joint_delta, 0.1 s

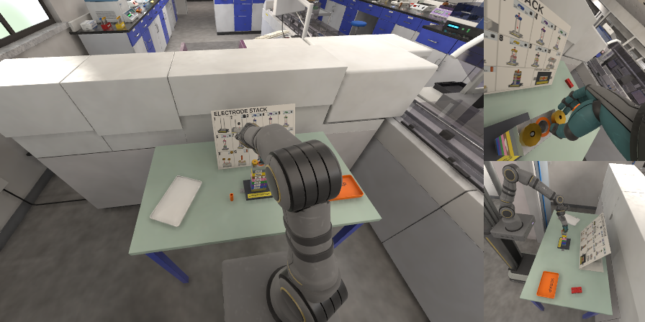R joints -26 19 -19 107 -39 48 96, 503 -24 208, 0 1 -100, 47 -88 0, 27, tips 13 19 104, 20 59 105, 6 59 105. Torso joints 591. Base. Head -8 48. Camera 17 148 762, 66 -9 -74, -14 -99 0

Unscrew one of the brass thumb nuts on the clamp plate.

R495632483315630745690500t500501500i500500500 B500500500
